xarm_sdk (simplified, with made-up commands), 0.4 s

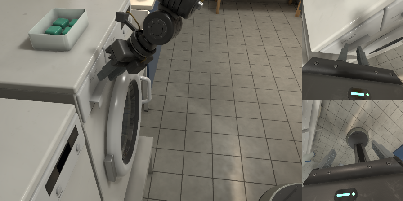R 387 37 1224, 0 0 -100, 0 -100 0, 110. L 543 713 1149, 50 50 -71, 15 -85 -50, 26. Camera 2 957 1566, 61 -44 -66, -59 -80 -2
right.set_servo_cartesian([386.7, 37.3, 1224.3, 179.9, 0.1, 0.0])
right.set_gripper_position(850)
left.set_servo_cartesian([542.8, 713.0, 1149.1, -144.8, -29.9, -9.7])
left.set_gripper_position(204)

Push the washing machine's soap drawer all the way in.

right.set_servo_cartesian([384.8, 35.3, 1224.9, 180.0, 0.0, 0.0])
left.set_servo_cartesian([486.9, 655.9, 1161.1, -144.8, -30.1, -9.8])
left.set_gripper_position(735)
